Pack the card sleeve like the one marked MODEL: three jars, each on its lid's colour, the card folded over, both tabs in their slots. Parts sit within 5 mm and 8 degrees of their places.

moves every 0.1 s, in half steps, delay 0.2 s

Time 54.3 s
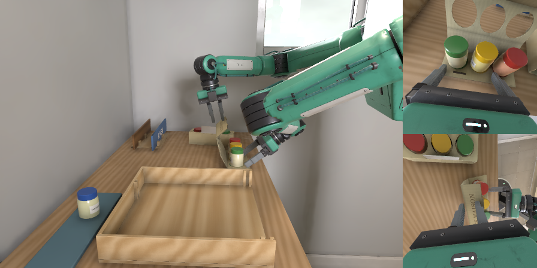C516 R521559517523597499597477495026e587507561 L542592498423564505505499600110e540531418

R541528497502498528500
R518532498503498537500
R512530499502500539500
R512530499501500533500e560520518
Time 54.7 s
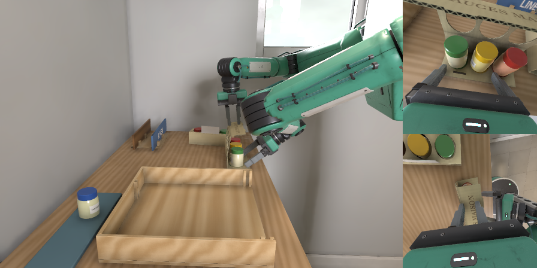C516 R534563516508600500600492495026e602509570 L542592498423564505505499600110e540531418

R504534499500500522500
R490528499502500511500
R477508501501500502500
R474490501501500497500
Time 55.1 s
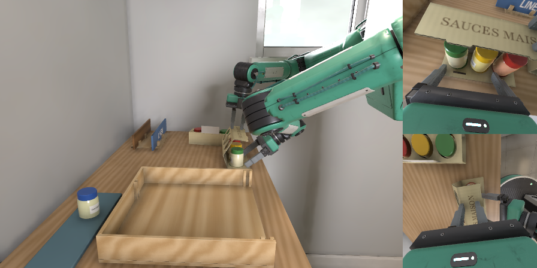C516 R536567516487599500599513495026e614511574 L542592498423564505505499600110e540531418

R481490501
hold
hold
R486498500500500500523
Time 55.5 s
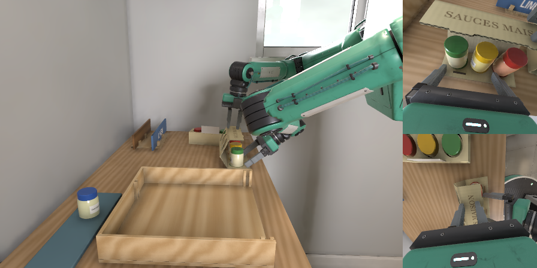C516 R532566516489599501599511495026e611512573 L542592498423564505505499600110e540531418

R476498500501500497540
R472506502500500486540
R481514501498500472540
R493522500498500465526
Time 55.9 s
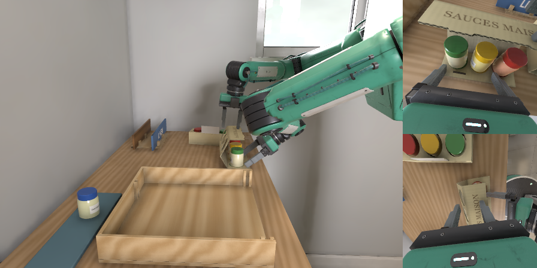C516 R529566516494600501600506495066e606512571 L542592498423564505505499600110e540531418

R504528499499500462513
R513528498499500462500
R515528497499500462500
R522534497498500465500
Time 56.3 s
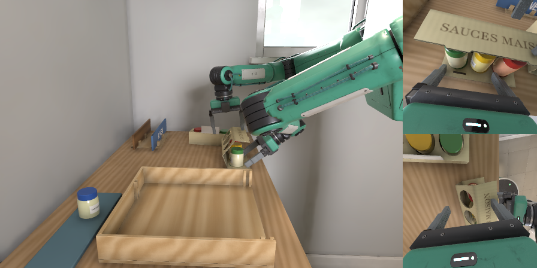C516 R528571516518598499598482495100e598513567 L542592498423564505505499600110e540531418

R527536497498500468500e472504480
R529522497e489488498
R525504498502500499497e504474514
R516502499501500502500e504482509
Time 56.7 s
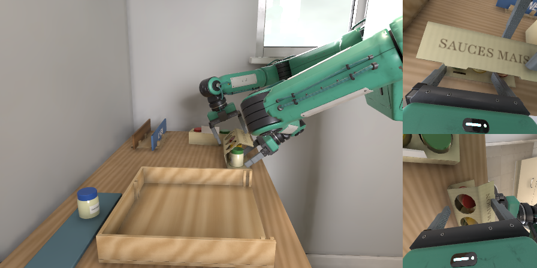C516 R533577516543590498590457496100e591515561 L542592499423564505505499600110e540531418

R504510499501500497500
hold
hold
hold
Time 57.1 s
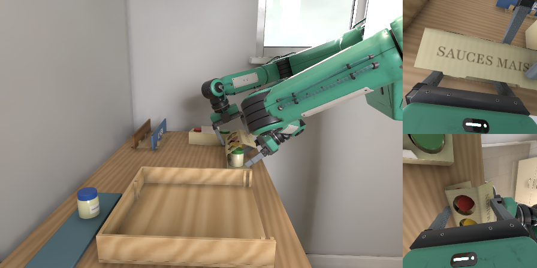C516 R536578516543590498590457496097e591512563 L542592498423564505505499600110e540531418

R501504497499500503500 L504504492497500492500
R501506497500500507500 L514492488497500488500
R502506496501500512500 L550482488497500478500e496502493
R504504495503502515497 L587472490498500468500e504508499
